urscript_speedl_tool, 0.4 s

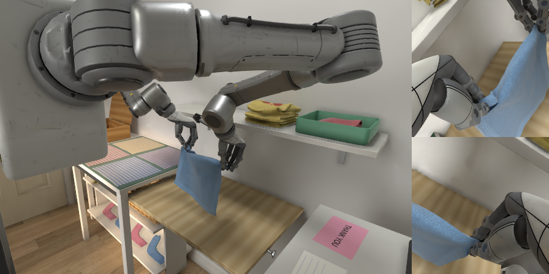R 77 329 758, -13 99 7, 70 4 71, 0, tips 17 42 135, 26 55 136, 10 56 137, -11 51 132. L -71 308 895, 2 100 3, -96 3 -27, 0, tips 19 -49 131, 19 -64 136, 6 -61 135, -11 -56 131. Base. Camera 1299, 1 29 96, 100 -2 0

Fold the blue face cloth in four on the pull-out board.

speedl(in_tool([0.000, -0.039, -0.031, -0.02, -0.11, -0.04]), a=5) # right
rq_move(255) # right
set_thumb([0.000, 0.000, 0.000]) # right
set_index([0.000, 0.000, 0.000]) # right
set_middle([0.000, 0.000, 0.000]) # right
set_ring([0.000, 0.000, 0.000]) # right
speedl(in_tool([0.020, 0.025, 0.009, 0.00, -0.02, 0.58]), a=5) # left
rq_move(254) # left
set_thumb([0.000, 0.000, 0.000]) # left
set_index([0.000, 0.000, 0.000]) # left
set_middle([0.000, 0.000, 0.000]) # left
set_ring([0.000, 0.000, 0.000]) # left
set_base([0.000, 0.000, 0.000])
